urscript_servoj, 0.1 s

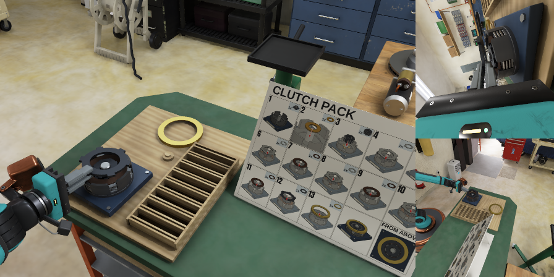R joints -46 -14 130 -104 46 27, 570 301 1001, 99 2 -15, -15 -1 -99, 6. Base. Camera 239 -284 1629, 62 44 -65, 57 -82 -1
servoj([-0.7998, -0.2508, 2.2613, -1.8092, 0.7980, 0.4751])
rq_move(242)
set_base([0.000, 0.000, 0.0000])

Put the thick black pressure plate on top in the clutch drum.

servoj([-0.7993, -0.2494, 2.2654, -1.8213, 0.8018, 0.4865])
rq_move(255)
